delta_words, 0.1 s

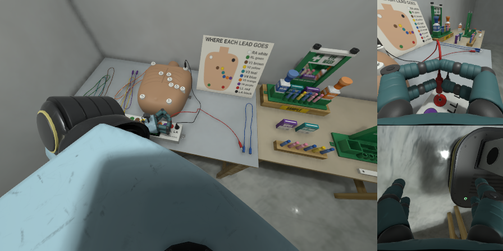R 157 929 -329, -3 100 -4, -80 0 60, 112, tips 19 -66 131, 19 66 131, -19 66 131, -19 -66 131. L -74 551 327, 95 6 31, 31 1 -95, 0, tips 19 4 108, 19 -6 108, -19 -12 108, -19 9 107. Base. Head 40 62. Camera 1439, 0 88 47, 100 0 0

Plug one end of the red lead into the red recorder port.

R right 0 tipaway 0t500500500i500500500m500500500r500500500 L down 10 near 1t500491493i500513488m500514489r500487490 B500500500
